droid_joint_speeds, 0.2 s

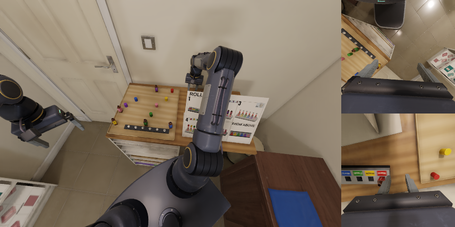R joints 35 39 -3 71 -16 59 19, 468 -540 112, 0 0 -100, 75 66 0, 40. L joints -16 13 4 95 -20 79 25, 413 166 324, 0 0 -100, 0 100 0, 110. Torso joints 587. Base. Head -35 55. Camera 32 -43 740, 47 -33 -82, -58 -82 0

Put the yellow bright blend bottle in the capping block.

[-0.46, -0.09, -0.01, 0.40, -0.14, -0.16, 0.31, 0.64, 0.00, 0.00, 0.00, 0.00, 0.00, 0.00, 0.00, 0.00, 0.000, 0.000, 0.000, 0.00, 0.00, 0.00]
